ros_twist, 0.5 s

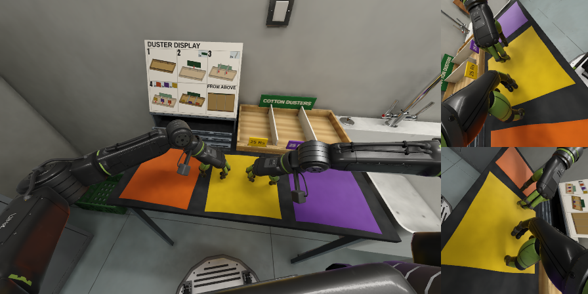R 370 -203 16, 14 -15 -98, 48 87 -6, 49, tips 15 14 124, 23 79 125, 6 79 125, -10 40 66, -21 39 59. L 417 -29 17, 4 9 -100, 8 99 9, 51, tips 15 -14 124, 24 -79 125, 6 -79 126, -10 -40 67, -21 -39 60. Base. Head -8 47. Camera 102 -13 508, 68 -9 -73, -14 -99 0

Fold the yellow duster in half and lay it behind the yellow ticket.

right_twist: {linear: {x: -0.001, y: 0.001, z: -0.015}, angular: {x: 0.00, y: 0.00, z: 0.00}}
right_gripper: {position: 0.050}
right_thumb: {thumb_x: 0.000, thumb_y: 0.000, thumb_z: 0.000}
right_index: {index_x: 0.000, index_y: 0.000, index_z: 0.000}
right_middle: {middle_x: 0.000, middle_y: 0.000, middle_z: 0.000}
right_ring: {ring_x: 0.000, ring_y: 0.000, ring_z: 0.000}
right_little: {little_x: 0.000, little_y: 0.000, little_z: 0.000}
left_twist: {linear: {x: 0.000, y: 0.000, z: -0.014}, angular: {x: 0.00, y: 0.00, z: 0.00}}
left_gripper: {position: 0.050}
left_thumb: {thumb_x: 0.000, thumb_y: 0.000, thumb_z: 0.000}
left_index: {index_x: 0.000, index_y: 0.000, index_z: 0.000}
left_middle: {middle_x: 0.000, middle_y: 0.000, middle_z: 0.000}
left_ring: {ring_x: 0.000, ring_y: 0.000, ring_z: 0.000}
left_little: {little_x: 0.000, little_y: 0.000, little_z: 0.000}
cmd_vel: {linear: {x: 0.000, y: 0.000}, angular: {z: 0.000}}
head: {pan: 0.00, tilt: 0.00}
